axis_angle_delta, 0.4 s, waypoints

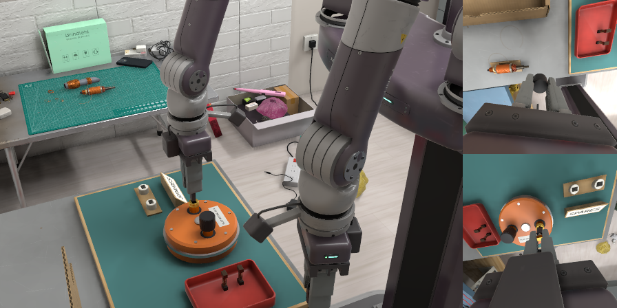R 459 -55 124, 0 0 -100, 0 -100 0, 11. L 405 301 168, 0 0 -100, -33 -95 0, 27. Base. Camera 717 758 755, -32 -77 -56, -92 39 -1

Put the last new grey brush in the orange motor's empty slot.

right position: 0.0 0.0 -0.8; rotation: -0.28 0.48 0.83 0.8; gripper: 0.0
left position: 0.0 0.0 0.0; gripper: 0.0
base: 0.0 0.0 0.0
